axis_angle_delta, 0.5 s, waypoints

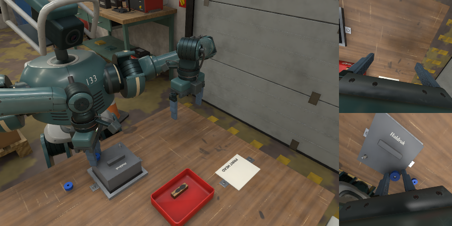R 316 -4 76, -1 1 -100, 87 -50 -1, 33. L 304 323 135, 0 1 -100, -25 97 1, 110. Base. Camera 843 -44 586, -71 39 -59, 49 87 0

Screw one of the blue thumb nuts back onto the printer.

right position: -0.1 0.0 0.0; rotation: 0.00 0.00 1.00 68.4
left position: 0.0 0.0 0.0
